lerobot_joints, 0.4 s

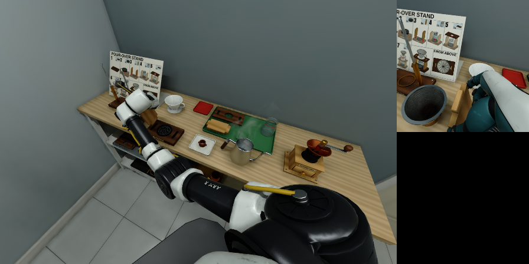R joints 50 -11 60 -36 -64 78, 736 -178 163, 50 22 -84, 51 -86 7, 53, tips 14 2 125, 15 96 126, 7 45 62, -10 43 56, -22 42 51. Torso joints 329. Base. Head -35 44. Camera 84 -49 630, 55 -41 -73, -57 -82 3
{"j1.pos": 50.0, "j2.pos": -11.5, "j3.pos": 60.4, "j4.pos": -35.5, "j5.pos": -63.9, "j6.pos": 77.7, "grip.pos": 55, "thumb_x.pos": 14.2, "thumb_y.pos": 2.2, "thumb_z.pos": 125.2, "index_x.pos": 14.6, "index_y.pos": 95.9, "index_z.pos": 125.8, "middle_x.pos": 6.7, "middle_y.pos": 44.7, "middle_z.pos": 62.5, "ring_x.pos": -10.4, "ring_y.pos": 43.2, "ring_z.pos": 56.0, "little_x.pos": -22.0, "little_y.pos": 42.2, "little_z.pos": 51.1, "t1.pos": 328.9, "forward.pos": 0.0, "left.pos": 0.0, "turn_left.pos": 0.0, "pan.pos": -34.7, "tilt.pos": 44.1}

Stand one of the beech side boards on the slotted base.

{"j1.pos": 51.2, "j2.pos": -10.3, "j3.pos": 60.5, "j4.pos": -30.0, "j5.pos": -67.2, "j6.pos": 77.1, "grip.pos": 40, "thumb_x.pos": 15.0, "thumb_y.pos": 30.2, "thumb_z.pos": 124.2, "index_x.pos": 17.0, "index_y.pos": 66.9, "index_z.pos": 126.8, "middle_x.pos": 6.6, "middle_y.pos": 44.7, "middle_z.pos": 62.4, "ring_x.pos": -10.8, "ring_y.pos": 42.6, "ring_z.pos": 56.4, "little_x.pos": -21.5, "little_y.pos": 42.2, "little_z.pos": 51.3, "t1.pos": 328.9, "forward.pos": 0.0, "left.pos": 0.0, "turn_left.pos": 0.0, "pan.pos": -34.6, "tilt.pos": 44.2}
